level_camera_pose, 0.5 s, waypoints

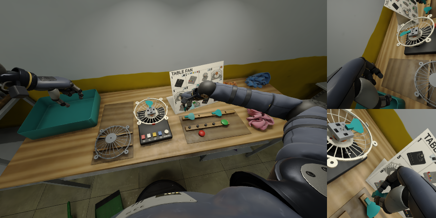R 135 503 427, 10 99 -5, -49 9 87, 1, tips 16 35 124, 17 58 125, 7 45 63, -10 43 56, -22 42 51. L -392 343 331, -7 100 5, -58 0 -82, 26, tips 15 -19 124, 15 -76 125, 6 -44 74, -10 -40 66, -21 -39 60. Camera 648, 0 77 64, 100 0 0
R534626357510599495451509587001t500500500i500500500m500500500r500500500l500500500 L402586333493600505442500418026t500500500i500500500m500500500r500500500l500500500

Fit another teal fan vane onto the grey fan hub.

R494618358501600499472501596000t504526489i504474487r500499500l501500500
